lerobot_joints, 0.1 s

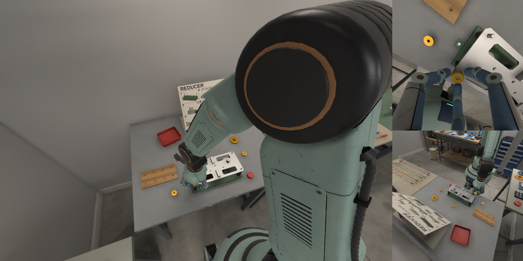R joints -28 19 135 -5 23 110, 293 159 87, -1 0 -100, 22 -98 0, 30, tips 0 -23 146, 20 11 146, -20 12 146. Torso joints 316. Base. Camera 45 197 715, 65 -11 -76, -17 -99 0
{"j1.pos": -27.8, "j2.pos": 18.8, "j3.pos": 135.2, "j4.pos": -5.0, "j5.pos": 22.7, "j6.pos": 109.8, "grip.pos": 21, "thumb_x.pos": 0.0, "thumb_y.pos": -23.0, "thumb_z.pos": 146.2, "index_x.pos": 20.5, "index_y.pos": 11.3, "index_z.pos": 146.3, "middle_x.pos": -19.8, "middle_y.pos": 11.9, "middle_z.pos": 146.3, "t1.pos": 315.5, "forward.pos": 0.0, "left.pos": 0.0, "turn_left.pos": 0.0}

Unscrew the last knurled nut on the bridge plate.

{"j1.pos": -27.5, "j2.pos": 18.7, "j3.pos": 135.4, "j4.pos": -4.2, "j5.pos": 22.4, "j6.pos": 137.9, "grip.pos": 18, "thumb_x.pos": 0.0, "thumb_y.pos": -19.0, "thumb_z.pos": 146.2, "index_x.pos": 16.5, "index_y.pos": 9.3, "index_z.pos": 146.3, "middle_x.pos": -16.8, "middle_y.pos": 9.9, "middle_z.pos": 146.3, "t1.pos": 315.5, "forward.pos": -0.2, "left.pos": 0.0, "turn_left.pos": 0.0}
